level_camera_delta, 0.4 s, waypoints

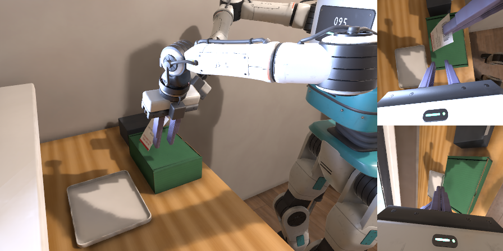R -81 342 725, -63 69 -35, 61 72 33, 0. L -69 367 623, -19 94 29, 87 3 49, 30. Base. Camera 524, 0 46 89, 100 0 0

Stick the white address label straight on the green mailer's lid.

R514528508 L500500500 B500500500
